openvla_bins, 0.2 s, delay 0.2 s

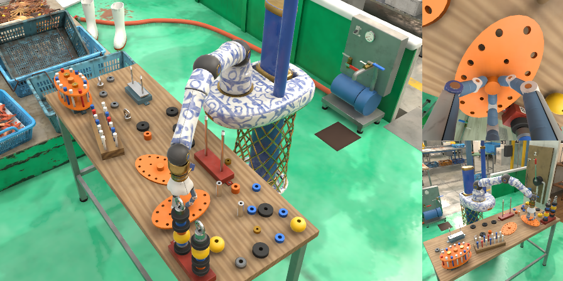R -109 235 1639, 0 75 66, 58 54 -61, 23, tips 0 -19 146, 17 9 146, -18 10 146. Base. Camera 1326, 1 -74 -67

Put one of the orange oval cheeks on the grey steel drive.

128 100 103 128 128 128 15 128 130 126 125 126 126 131 126 126 128 128 128
